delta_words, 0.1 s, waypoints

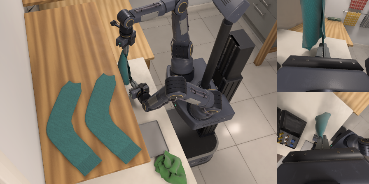R -30 1130 1056, 0 100 0, 58 0 81, 2. L 4 1368 1032, -45 20 87, 89 0 46, 2. Base. Camera 1466, 3 82 57, 100 -3 0

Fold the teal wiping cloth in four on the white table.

R right 0 close 2 L right 1 up 1 tipaway 0 close 2 B500500500
